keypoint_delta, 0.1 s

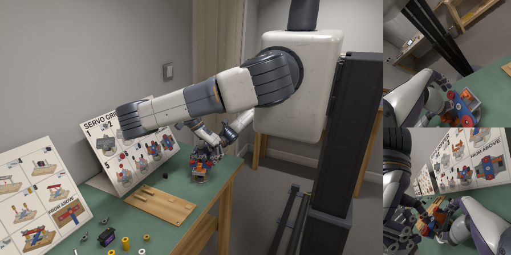R 37 544 907, -15 26 -95, -99 1 16, 47, tips 15 15 124, 24 77 125, 6 77 125, -10 43 56, -22 42 51. L 63 510 855, 0 100 0, -92 0 40, 27, tips 16 -26 124, 23 -68 126, 6 -67 125, -10 -41 65, -22 -40 59. Base. Camera 596, 0 39 92, 100 1 0

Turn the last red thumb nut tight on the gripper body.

R500500500485500502515499497t501515498i499493499m500494499r500499500l500500500 L500502500500499499501499501t500500500i500500500m500500500r500501501l500500501 B500500500
